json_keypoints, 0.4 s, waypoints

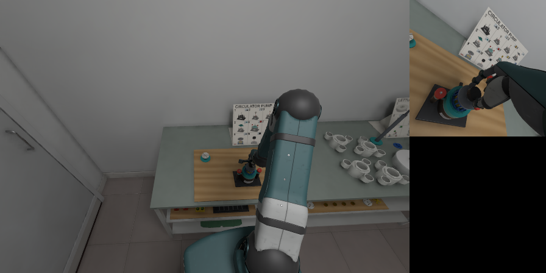R 506 -198 934, 0 0 -100, 90 -43 0, 6, tips 1 31 124, 29 61 125, 6 44 70. Camera 18 159 1739, 67 -12 -73, -18 -98 0
{"arm": {"points": [506.3, -197.5, 1053.9, 494.2, -192.0, 933.9, 517.7, -203.2, 933.9], "thumb": [1.0, 31.5, 124.3], "index": [29.0, 60.6, 125.3], "middle": [6.5, 44.3, 70.2]}}

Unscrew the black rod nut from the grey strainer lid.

{"arm": {"points": [507.1, -198.2, 1054.3, 492.2, -191.2, 934.4, 521.5, -205.1, 934.3], "thumb": [0.6, 25.6, 124.5], "index": [29.6, 66.6, 125.4], "middle": [6.4, 44.5, 69.4]}}
